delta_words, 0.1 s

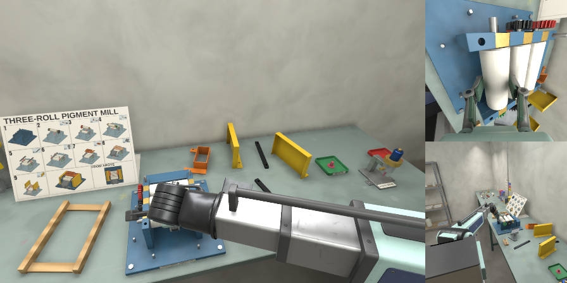R -105 547 400, -11 85 52, -19 -53 83, 49. Base. Camera 648, 1 58 81, 100 -1 0

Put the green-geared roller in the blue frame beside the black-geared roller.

R right 1 up 2 near 1 close 10 B500500500
